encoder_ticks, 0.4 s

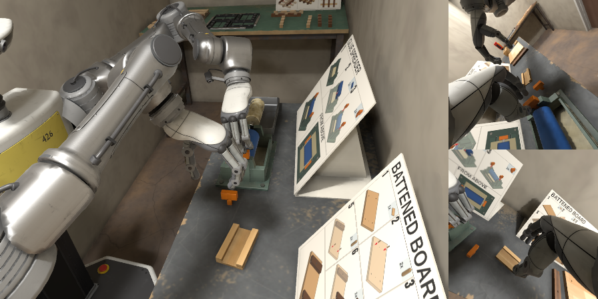R joints 101 43 -59 100 -105 96 -107, 559 13 183, 0 0 -100, 100 8 0, 61, tips 12 12 134, 25 89 136, 6 89 136, -11 90 131. L joints 91 87 -74 124 125 -45 -40, 554 211 115, 24 -11 -97, -7 99 -13, 24, tips 15 -32 134, 25 -72 135, 7 -72 135, -11 -65 131. Torso joints 531. Camera 774 -474 611, -30 76 -58, 95 30 -9
3203,2533,1377,3191,848,3143,829,61,12,12,134,25,89,136,6,89,136,-11,90,131,3080,3043,1208,3462,3467,1534,1594,24,15,-32,134,25,-72,135,7,-72,135,-11,-65,131,531

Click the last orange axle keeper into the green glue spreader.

3203,2533,1377,3189,848,3142,827,61,12,11,134,25,89,136,6,89,136,-11,90,131,3129,2953,1189,3426,3495,1503,1681,31,15,-27,134,25,-74,135,7,-74,135,-11,-74,132,530
